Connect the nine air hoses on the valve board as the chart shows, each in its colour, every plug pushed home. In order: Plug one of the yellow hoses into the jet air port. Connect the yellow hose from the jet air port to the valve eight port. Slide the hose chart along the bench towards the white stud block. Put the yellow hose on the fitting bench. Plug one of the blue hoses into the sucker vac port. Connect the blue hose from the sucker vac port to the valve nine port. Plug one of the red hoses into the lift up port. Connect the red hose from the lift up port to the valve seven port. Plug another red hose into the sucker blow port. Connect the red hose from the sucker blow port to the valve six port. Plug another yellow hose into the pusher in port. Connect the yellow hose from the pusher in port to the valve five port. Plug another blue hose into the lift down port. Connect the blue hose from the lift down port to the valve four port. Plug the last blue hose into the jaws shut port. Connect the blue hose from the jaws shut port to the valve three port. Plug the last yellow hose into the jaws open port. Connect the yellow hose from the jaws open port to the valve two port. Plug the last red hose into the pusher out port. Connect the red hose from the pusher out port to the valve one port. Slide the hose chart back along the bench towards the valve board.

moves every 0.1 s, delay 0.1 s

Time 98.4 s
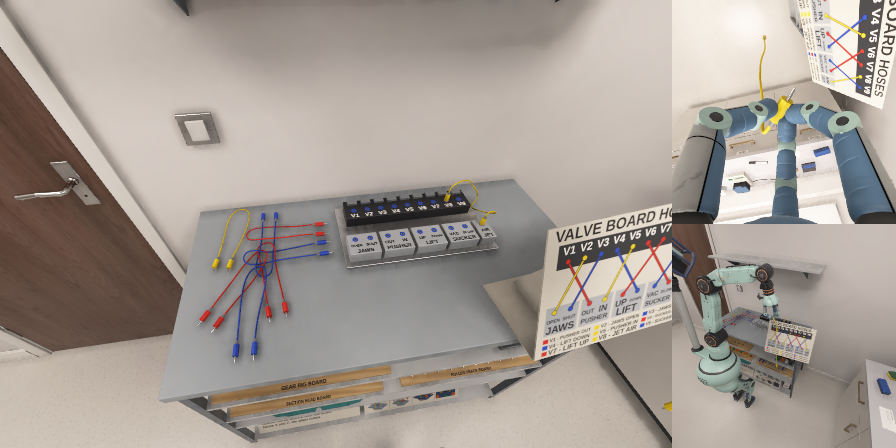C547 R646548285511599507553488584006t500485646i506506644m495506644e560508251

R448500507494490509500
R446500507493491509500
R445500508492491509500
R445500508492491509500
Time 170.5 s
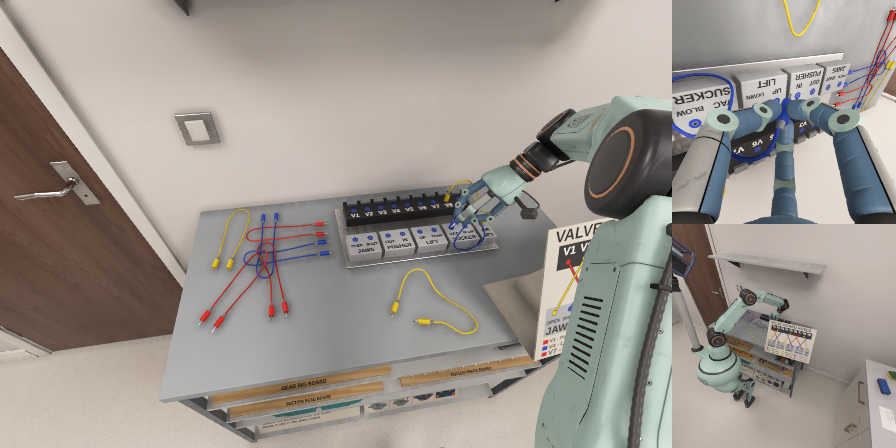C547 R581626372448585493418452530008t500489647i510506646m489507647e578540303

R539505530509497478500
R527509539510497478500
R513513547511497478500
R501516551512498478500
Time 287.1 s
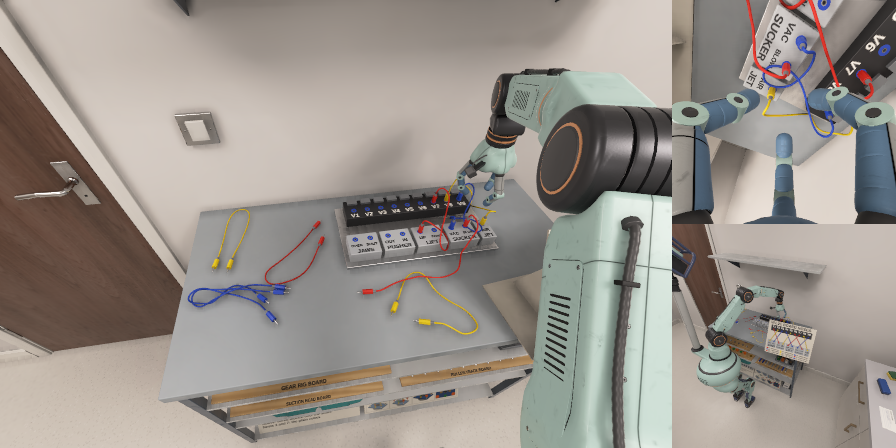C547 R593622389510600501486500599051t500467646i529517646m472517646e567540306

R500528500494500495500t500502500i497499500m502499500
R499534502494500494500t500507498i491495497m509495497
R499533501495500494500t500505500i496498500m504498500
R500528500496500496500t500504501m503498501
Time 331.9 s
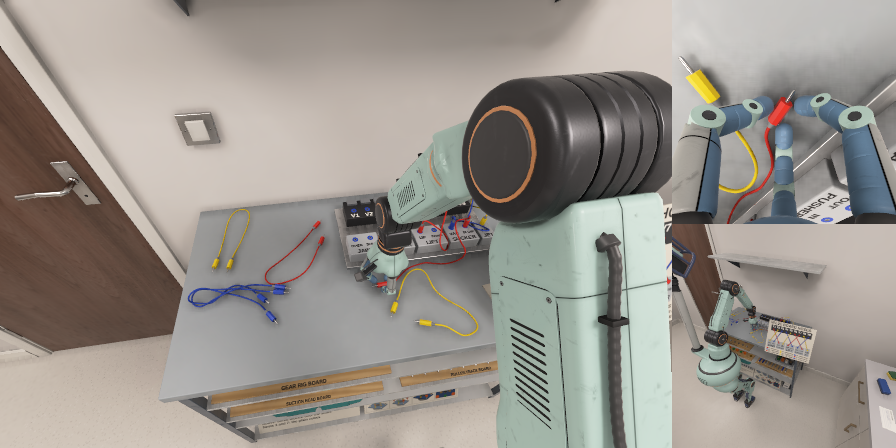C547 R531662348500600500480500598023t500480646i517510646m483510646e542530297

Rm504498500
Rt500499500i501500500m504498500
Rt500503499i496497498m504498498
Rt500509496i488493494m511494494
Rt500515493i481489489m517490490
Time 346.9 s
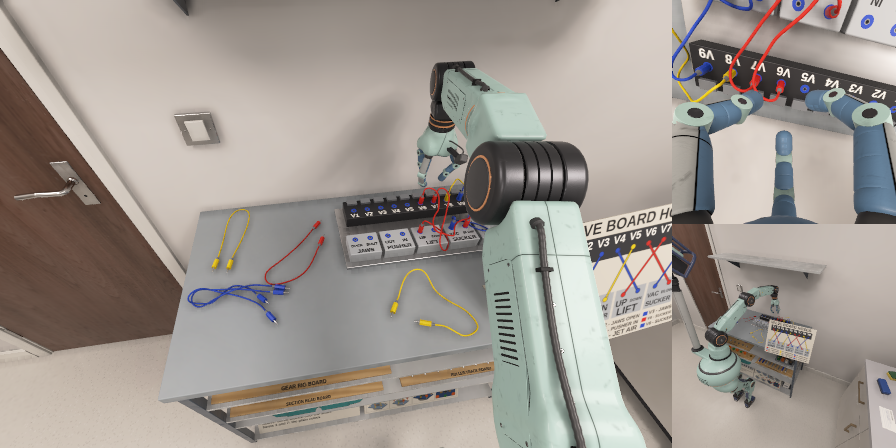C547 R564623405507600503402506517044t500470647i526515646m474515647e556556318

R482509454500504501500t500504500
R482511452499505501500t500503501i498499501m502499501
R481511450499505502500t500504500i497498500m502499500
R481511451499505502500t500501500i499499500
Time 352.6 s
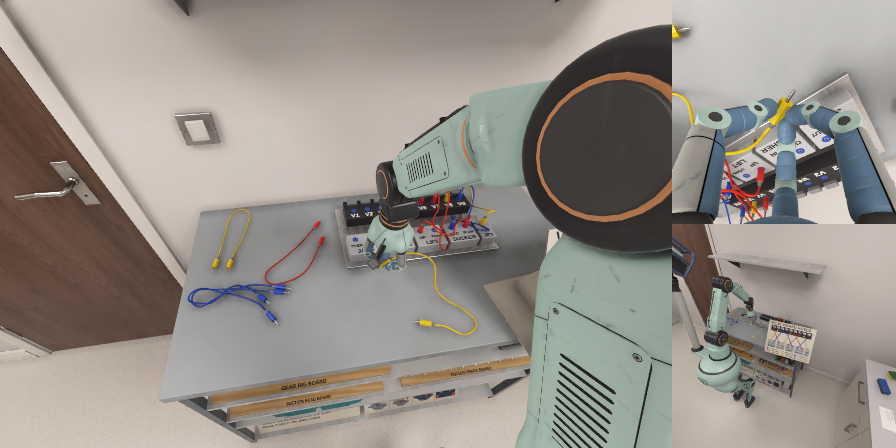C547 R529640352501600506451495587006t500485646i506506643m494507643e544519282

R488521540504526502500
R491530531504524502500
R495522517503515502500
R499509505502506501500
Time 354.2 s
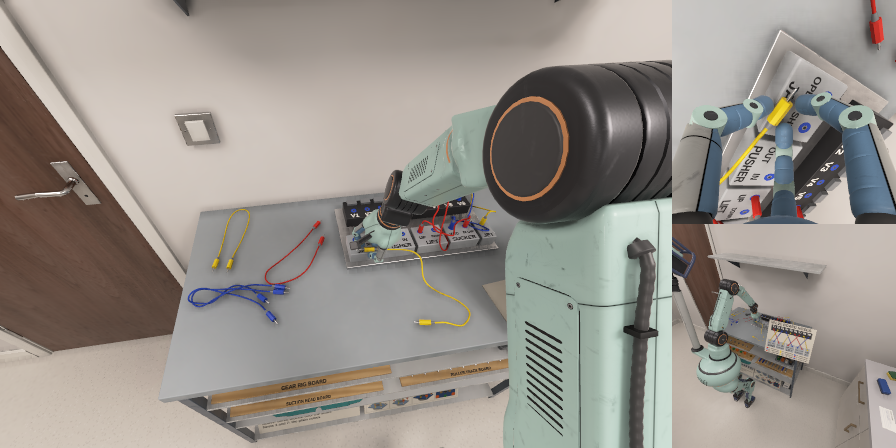C547 R524650367479595525487472595025t500480647i519510647m483510647e544527294

R503501499508495513500i497499499m499500500
R503502498509493515500
R503503499511491519500
R503503500512490521500
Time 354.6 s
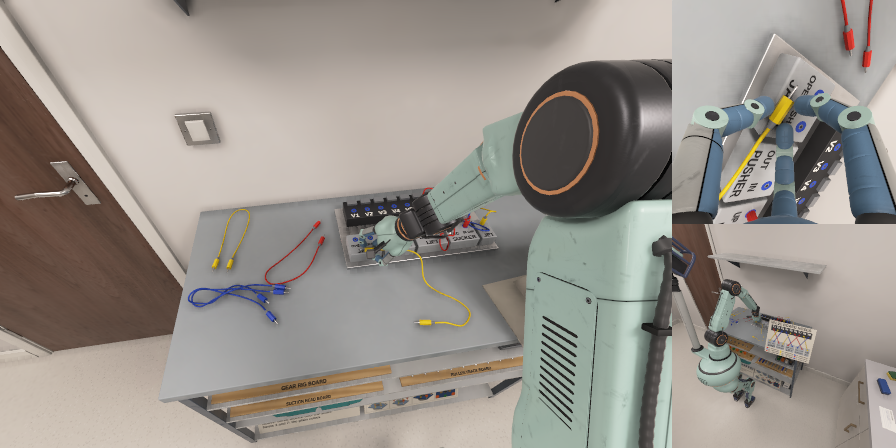C547 R524650366458584534487457589022t500481647i517510647m484510646e550526294

R504503500514487523500m498499501
R504504499515485524500
R504504498515483523500
R503505498515481522500m498499501
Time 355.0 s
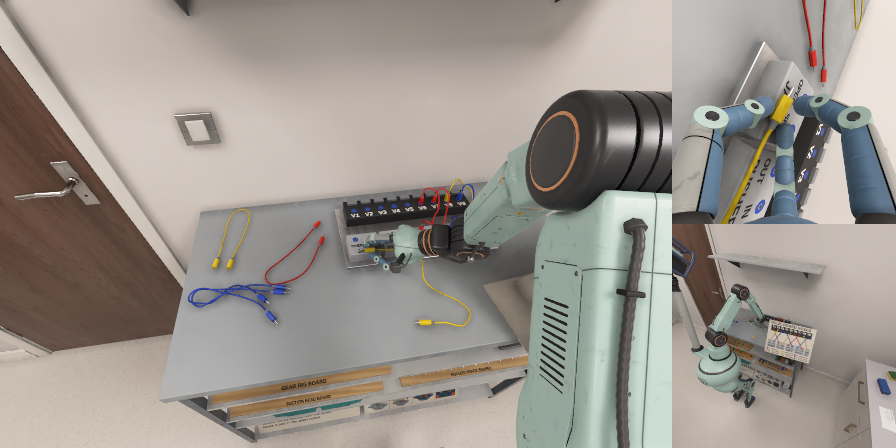C547 R525651366427558537488436576022t500481647i517509646m484510646e560535303

R503506498515479522500
R503506497512481519500
R502504497507489511500m499499500
Rm499498500
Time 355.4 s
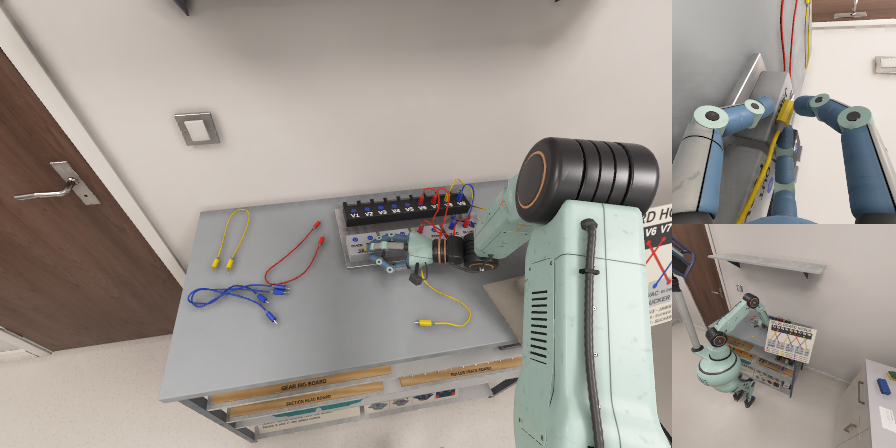C547 R526652365407528524491420559023t500481647i517509646m483511647e570553315

hold
Rm500497500
hold
Rm500497499
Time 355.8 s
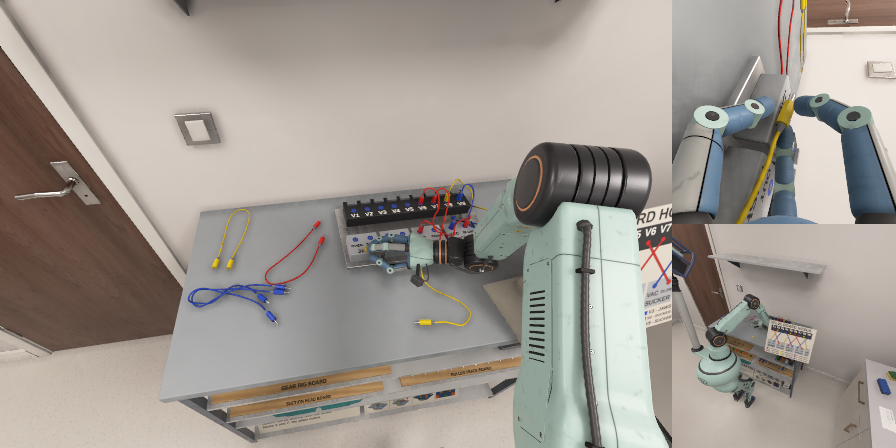C547 R526652365407527523491419558023t500481647i517509646m483511647e571556316

Rm500497499
hold
Rt500504500i497499500m504496499
Rt500506500i496498500m505496500
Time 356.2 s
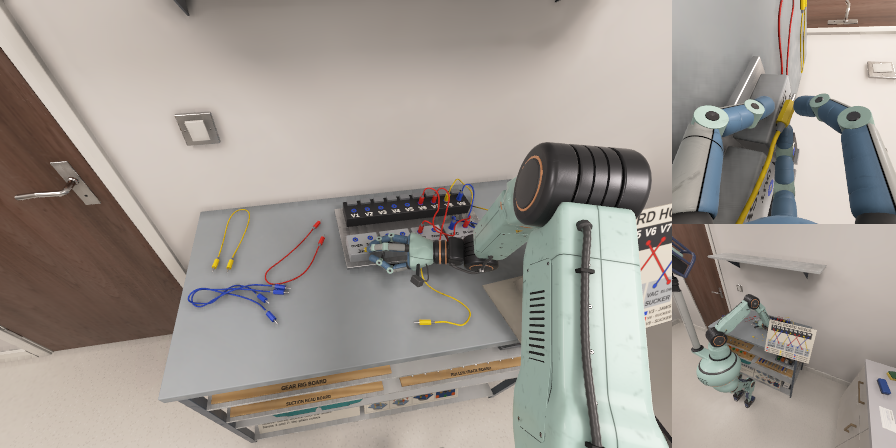C547 R526652365406527523491419558023t500481647i517509646m483510647e571556316

Ri496498500m505497500
Rt500506500i496497500m504497500
Rt500506500i496497500m505496500
Rt500501500i495497500m501498500
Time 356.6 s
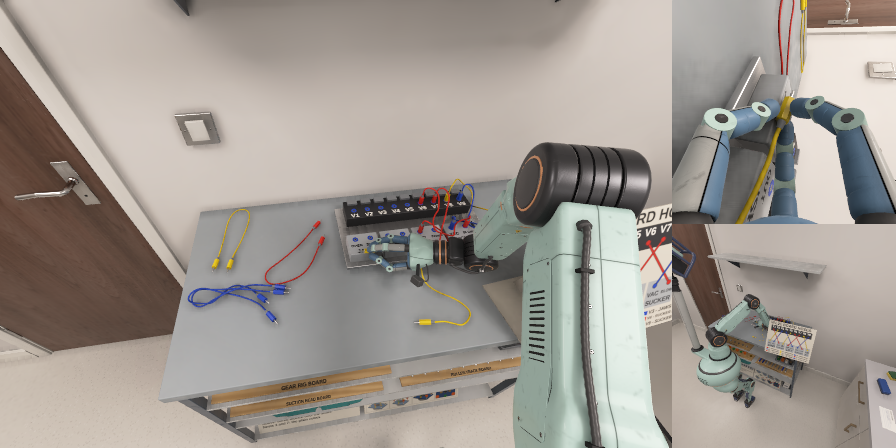C547 R526652365406527523491419558012t500487647i513507647m488508647e571556316

Rt500504498i496498498m505496497
Rt500508495i492496494m510493493
Rt500512493i487493491m515490490
hold
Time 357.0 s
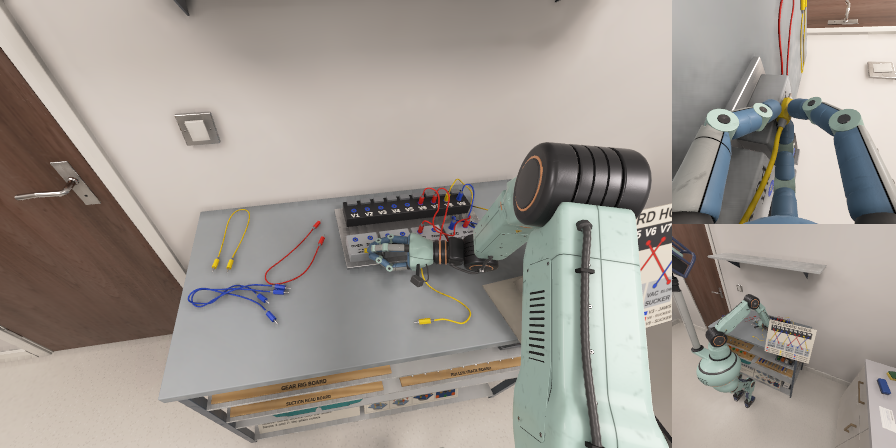C547 R526652365406527523491419558009t500489647i511506646m489507647e571556316

Rt500508496i491495495m510493494
Ri492496496m509493495
hold
hold
hold
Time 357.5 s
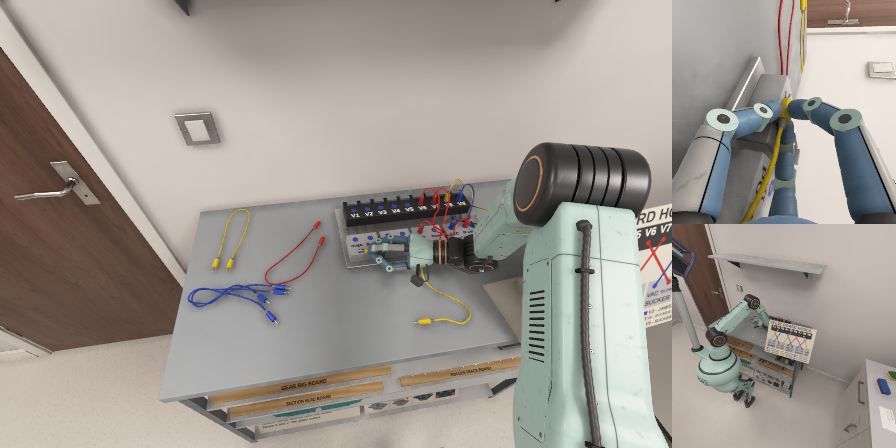C547 R526652365406527523491419558009t500489646i511506646m489507647e571556316

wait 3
R500489499492494498500
R501478498483488494500
R503477498478486490500i491495495m510493494
R504482500477486486500t500509495i490494494m511492493
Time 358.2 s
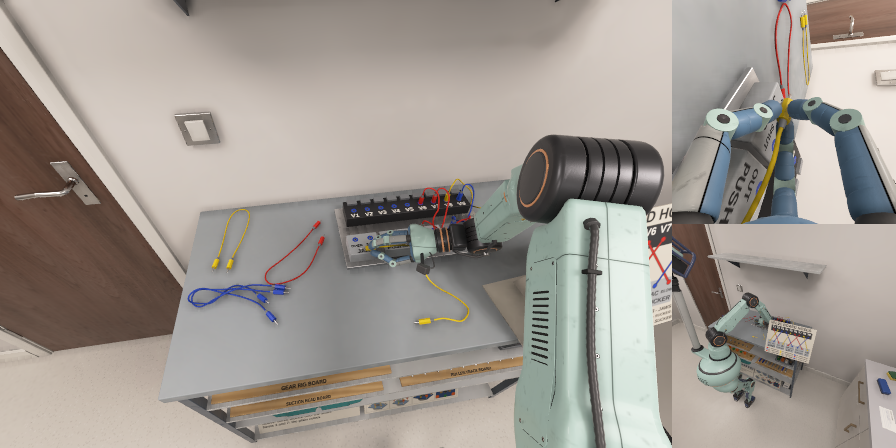C547 R526646364407535507480430569009t500489646i511506646m489507647e570552314

R505484502477487482500t500510495i488493493m513491492
R508485502478489479500t500511495
R510488502480492476500
R512491504483495473500
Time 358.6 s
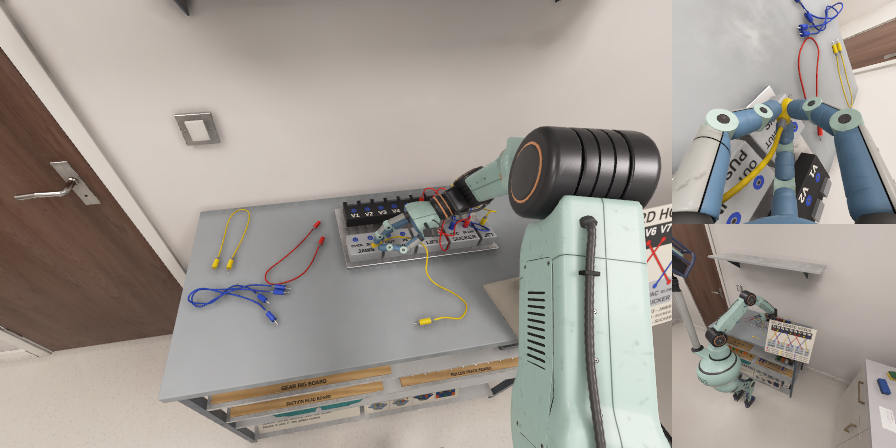C547 R530640363421556476452466581008t500489647i511506646m489507646e566549313

R512493505486497471500t500511494
R512496505490500469500
R513498505494502468500
R512499506497504468500
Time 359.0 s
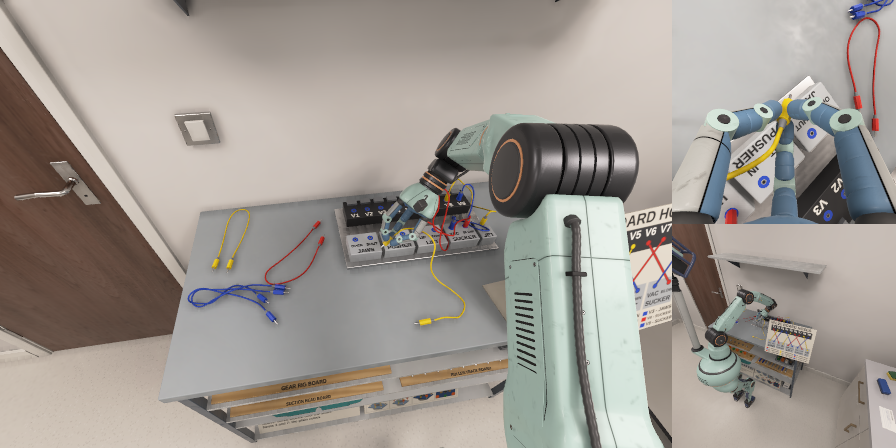C547 R536638365452579462444505583008t500489646i511506646m489507646e559547313

R511499507501506468500
R510499508506508469500
R509499509510510470500
R507499510513511472500
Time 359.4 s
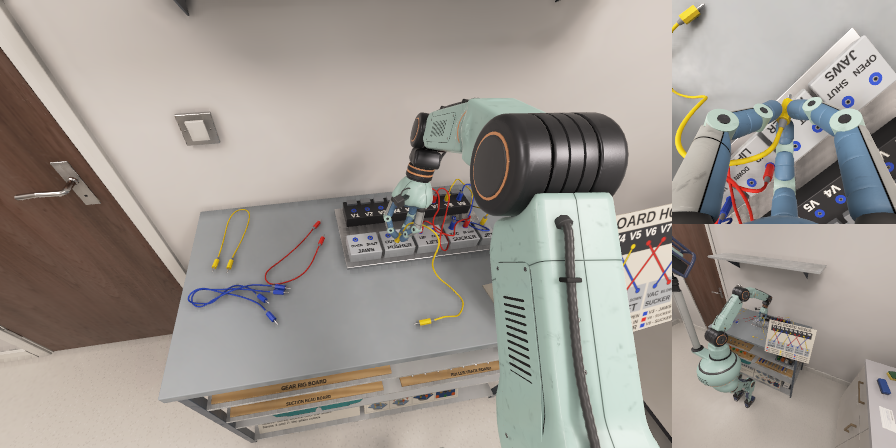C547 R543638368489594468460525588008t500489646i511506646m489507646e552543310

R505500512517511474500
R503502514518511477500
R504509520514508484500
R506515526508504492500
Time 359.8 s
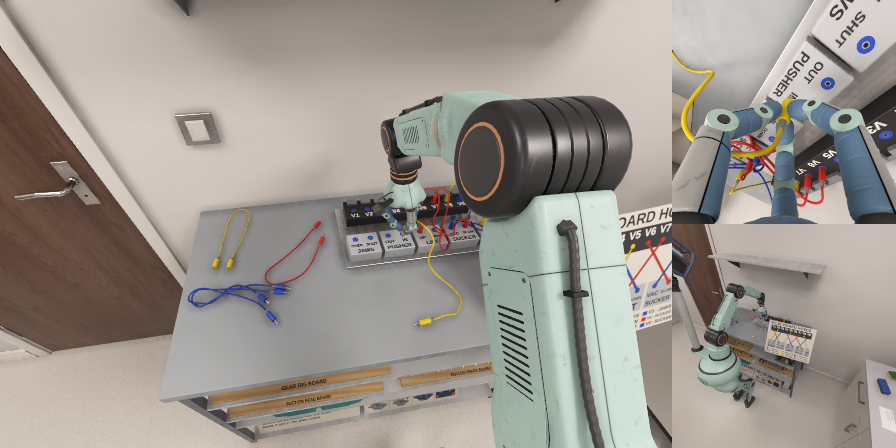C547 R546639375520597490483513598008t500489646i511506646m489507646e544537305

R505513519504501497500
R502505507
Rt500509495i490495494m511491493
Rt500507497i492496496m509493495
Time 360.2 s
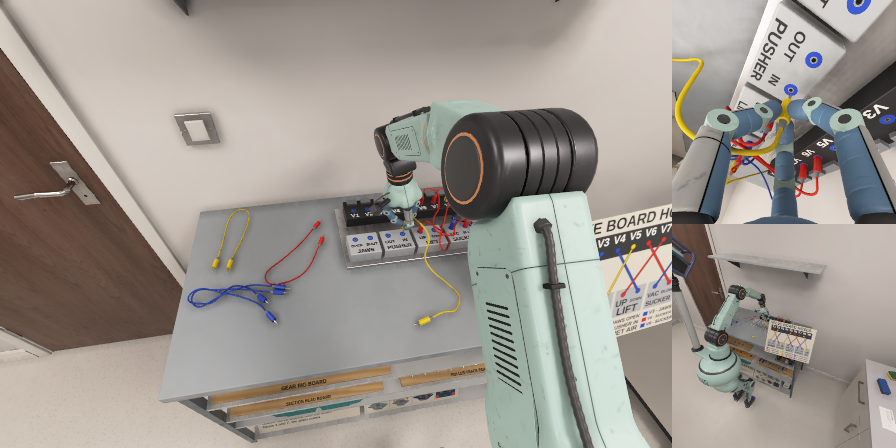C547 R548643381524597495486509599008t500489646i511506646m489507646e543542308

hold
Rt500508496
hold
hold
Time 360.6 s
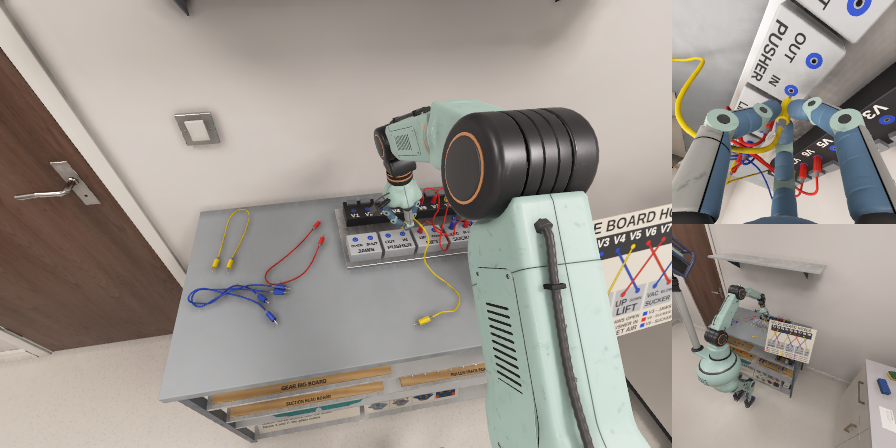C547 R548643381524597495485509599009t500489647i511506646m489507647e543541308

R499503500499501499500
R498505500499501498500
R498505501499501498500
R500504500
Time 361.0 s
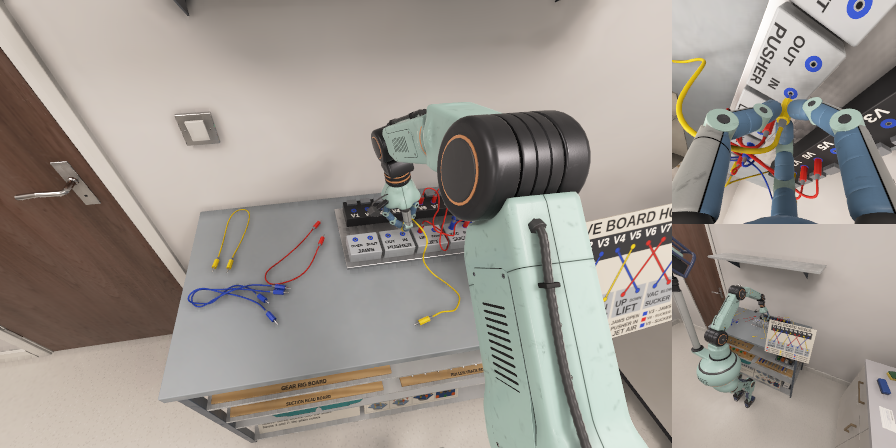C547 R547644381526596494487510599009t500489647i511506646m489507647e542543309

R501504500
R501503500
R500504500
R499504500
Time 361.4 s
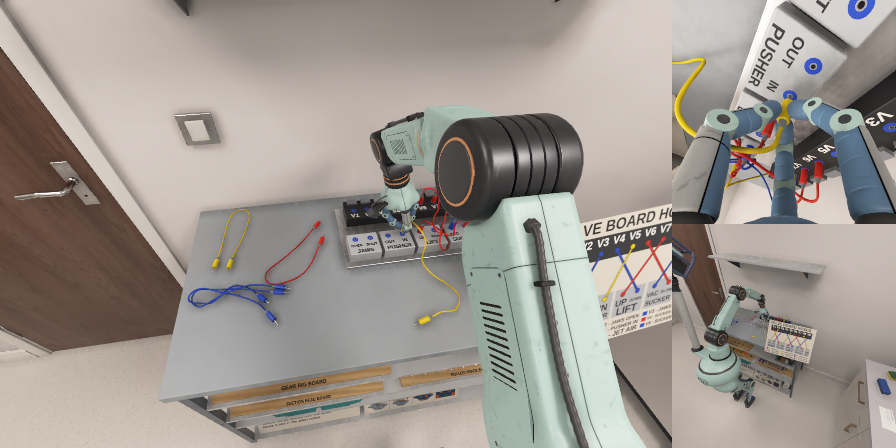C547 R547645382527596493487511599008t500489647i511506646m489507647e542544310

Ri492495496m510493494
R500503500t500509496i491494495m512492493
Rt500510495i490493494m513491492
Rt500511494i489493493
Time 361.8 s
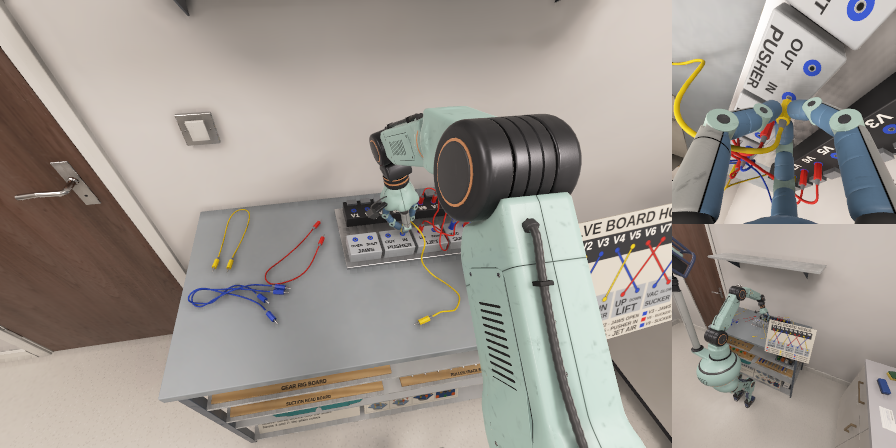C547 R547646382527596493487510599008t500489646i510506646m489507646e542544310

R500502500t500513492i486491491m517490489
Rt500520488i478487484m525485482
Rt500522486i475485481m527484479
R500504500
